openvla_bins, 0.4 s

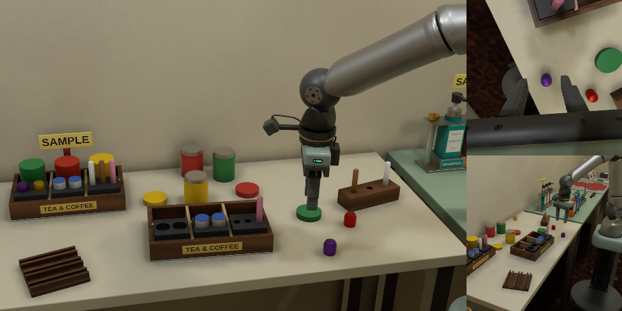R 152 81 1263, -3 90 44, 4 -44 90, 45. Camera 1573, 2 -90 -44

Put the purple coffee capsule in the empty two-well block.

160 163 143 128 139 132 104
